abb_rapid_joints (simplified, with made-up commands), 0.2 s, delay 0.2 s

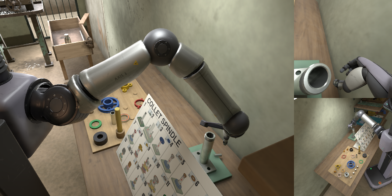R joints 142 47 -70 86 84 -49 -115, 254 -629 135, 0 0 -100, 93 -37 0, 14, tips 13 21 104, 13 58 105, 5 37 62, -9 34 56. Torso joints 845. Base. Camera -296 -454 730, 76 17 -62, 20 -98 -1
MoveAbsJ [142.0,47.4,-69.7,85.8,84.1,-49.0,-115.2], v10, fine, tool0;
g_MoveTo 13.8;
Set_thumb [12.7,20.8,104.2];
Set_index [12.9,57.6,105.1];
Set_middle [5.3,36.8,62.4];
Set_ring [-8.6,34.1,55.7];
Set_torso [844.7];
Set_base [0.0,0.0,0.0];

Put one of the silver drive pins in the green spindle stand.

MoveAbsJ [136.0,57.0,-62.6,72.1,70.9,-61.0,-132.7], v300, fine, tool0;
g_MoveTo 13.3;
Set_thumb [12.7,21.5,104.3];
Set_index [12.9,57.4,105.4];
Set_middle [5.3,36.8,62.0];
Set_ring [-8.6,34.1,55.8];
Set_base [0.0,-0.1,0.0];
